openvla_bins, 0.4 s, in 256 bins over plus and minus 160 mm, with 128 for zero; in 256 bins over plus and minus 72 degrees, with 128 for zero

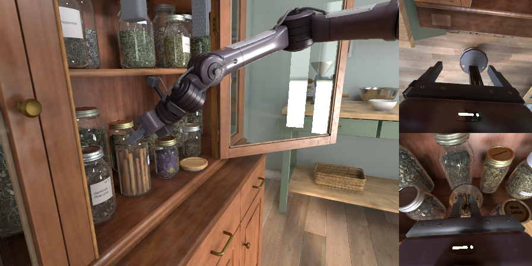R -179 14 657, -73 50 46, 39 -25 89, 18. L -27 -121 247, 3 97 26, 47 -24 85, 110. Camera 342, -2 -97 -26

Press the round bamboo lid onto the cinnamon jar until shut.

175 110 128 128 128 128 134 128 128 128 128 128 128 255
